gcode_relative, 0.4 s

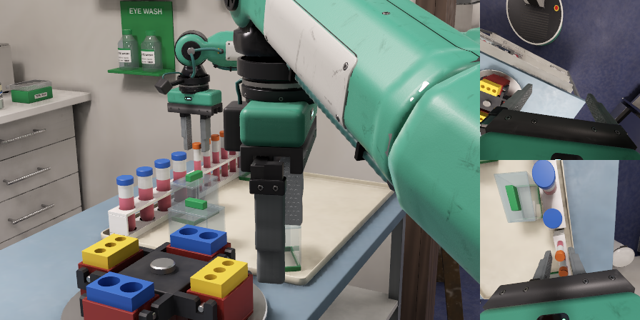R 683 -503 980, -1 0 -100, 96 -29 -1, 34. L 379 327 1133, 0 0 -100, 0 100 0, 110. Base. Camera 306 843 1354, 20 -94 -28, -98 -20 -2

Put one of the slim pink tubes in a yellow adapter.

T1 G91 G1 X0.0 Y-0.2 Z-0.6 A0.0 B0.1 C-0.3 S0.0
